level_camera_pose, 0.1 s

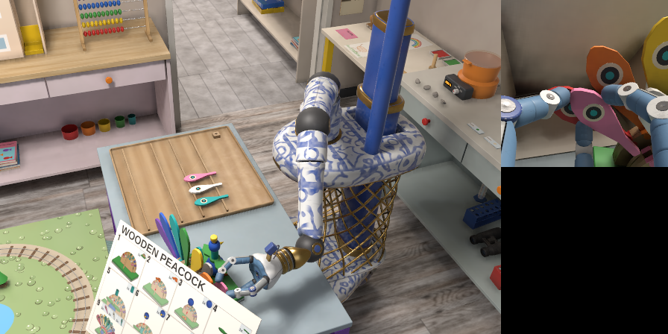R -39 1014 819, -84 -1 -55, -52 34 78, 34, tips 0 -24 146, 23 13 146, -22 12 146. Base. Camera 1140, 1 62 78, 100 -2 0
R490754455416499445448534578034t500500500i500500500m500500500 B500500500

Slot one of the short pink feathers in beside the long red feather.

R489754455416499445448534578019t500501500i491498497m508500498
